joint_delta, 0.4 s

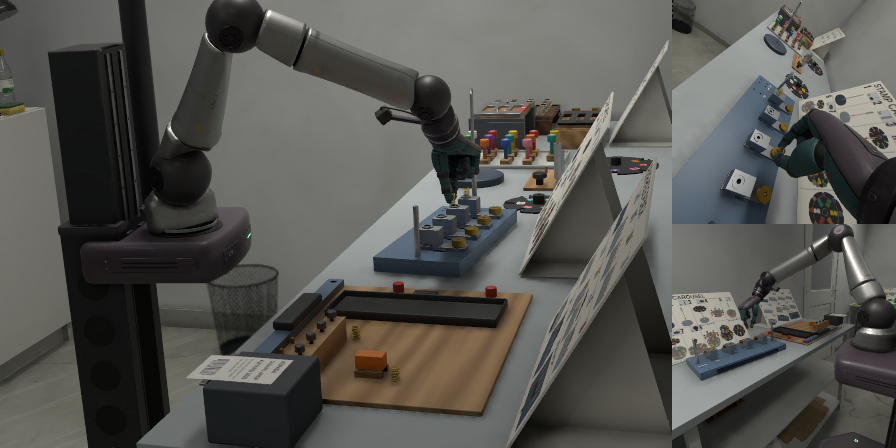R joints 37 37 47 91 16 50 -82, 556 89 124, 2 6 -100, 28 96 6, 0, tips 15 36 124, 16 58 126, 7 45 63, -10 43 56, -22 41 51. Torso joints 578. Base. Camera 717 -1793 568, -19 95 -25, 98 18 -6

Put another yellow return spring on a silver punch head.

R333622522349404659419499t501512496i502489496m500500500r500500500l500500500 B500500500
